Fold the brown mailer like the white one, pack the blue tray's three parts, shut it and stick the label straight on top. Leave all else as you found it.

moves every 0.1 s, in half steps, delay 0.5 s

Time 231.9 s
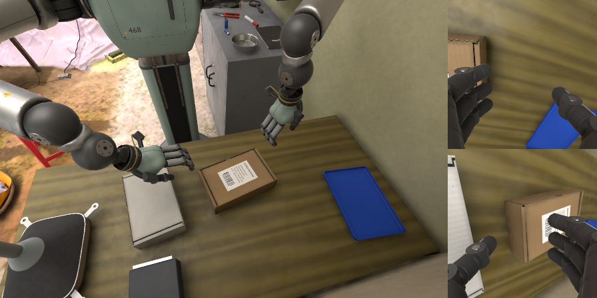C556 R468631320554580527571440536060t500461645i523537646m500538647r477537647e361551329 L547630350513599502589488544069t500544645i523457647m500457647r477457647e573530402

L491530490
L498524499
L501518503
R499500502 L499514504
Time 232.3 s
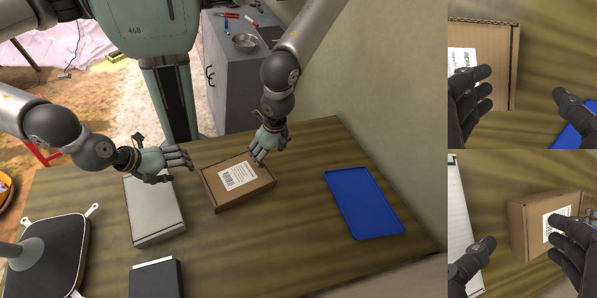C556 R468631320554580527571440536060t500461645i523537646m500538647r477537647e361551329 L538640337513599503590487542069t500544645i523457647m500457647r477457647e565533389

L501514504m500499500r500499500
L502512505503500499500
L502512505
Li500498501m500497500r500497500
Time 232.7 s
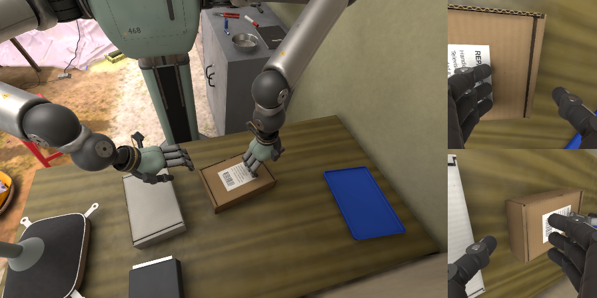C556 R468631320554580527571440536060t500461645i523537646m500538647r477537647e361551329 L535646333513599502590487542069t500544645i523457647m500457647r477457647e562537384

L502508505i500497501
L504490508m500496500
L506468513i500497501r500496500
L520446533i500499500m500499500r500499500
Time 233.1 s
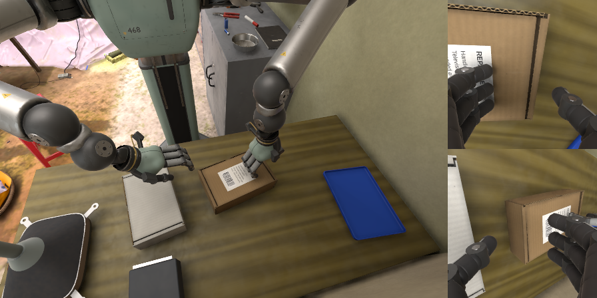C556 R468631320554580527571440536060t500461645i523537646m500538647r477537647e361551329 L535647333512599501590489542068t500544645i523459646m500459646r477459647e563538384

L537434558501498498500i500501500m500501500r500501500e534462559
L553432578500496500500e545466582
L561436585500496500500
L553452574503496499500
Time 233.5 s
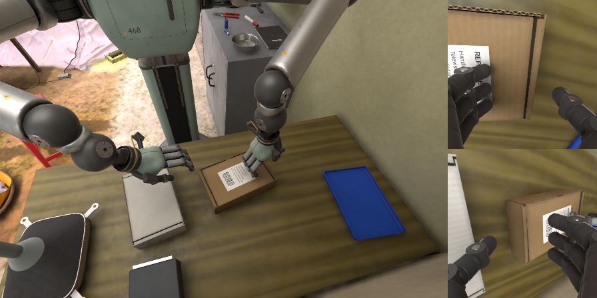C556 R468631320554580527571440536060t500461645i523537646m500538647r477537647e361551329 L535646334512599502590489542070t500544645i523456647m500456646r477457647e563537385

L536466553
L518482527
L504492508
L497498501500500500500
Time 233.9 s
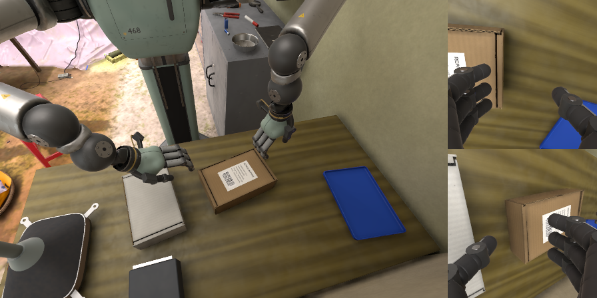C556 R468631320554580527571440536060t500461645i523537646m500538647r477537647e361551329 L544632346512599501589488544070t500544645i523456647m500456646r477457646e571530398

hold
hold
hold
L497498501
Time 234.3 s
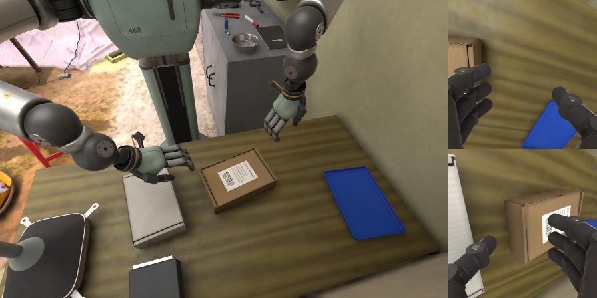C556 R468631320554580527571440536060t500461645i523537646m500538647r477537647e361551329 L551626356513599502589488545070t500544645i523457647m500457646r477457647e578530412

hold
hold
hold
hold
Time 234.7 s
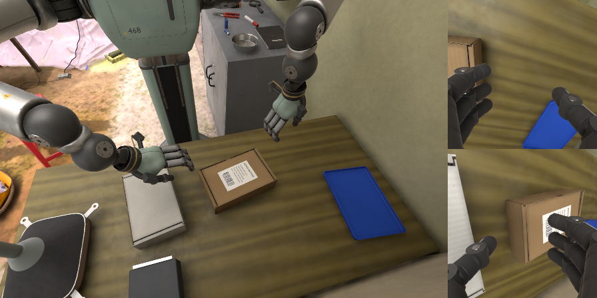C556 R468631320554580527571440536060t500461645i523537646m500538647r477537647e361551329 L551626356512599502589488545070t500544645i523457647m500457646r477457647e578530413

hold
hold
hold
hold
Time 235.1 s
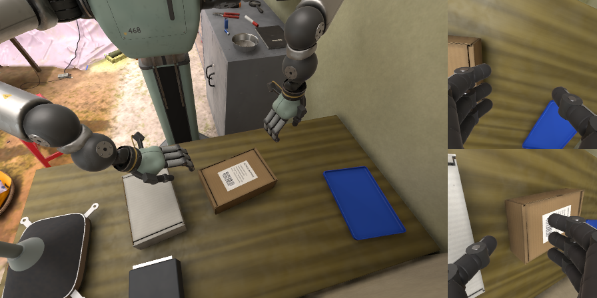C556 R468631320554580527571440536060t500461645i523537646m500538647r477537647e361551329 L551626356512599502589488545070t500544645i523457647m500457646r477457647e578530413

hold
hold
hold
hold
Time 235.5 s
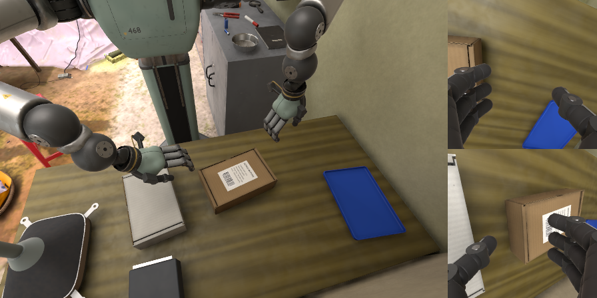C556 R468631320554580527571440536060t500461645i523537646m500538647r477537647e361551329 L551626356512599502589488545070t500544645i523457647m500457646r477457647e578530412

done
